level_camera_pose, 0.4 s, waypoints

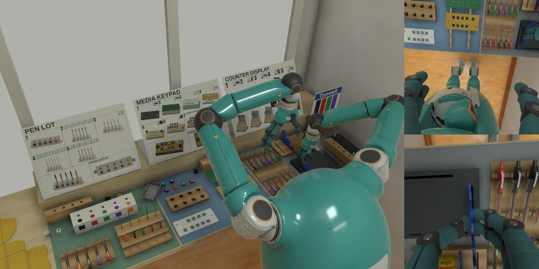R 481 1187 1277, -2 100 5, -89 1 -45, 0, tips 0 -8 144, 12 7 146, -12 7 146. L 291 867 1046, 0 100 0, 89 0 46, 126, tips 0 75 145, 12 -74 147, -12 -74 147. Base. Camera 1259, 0 63 78, 100 0 0
R620797569498600505411501455000t500500500i500500500m500500500 L573717511500600500589500546126t500500500i500500500m500500500 B500500500

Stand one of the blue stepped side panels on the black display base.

R620797569497600504411499455000t500520489i500485492m500485492 L573717512
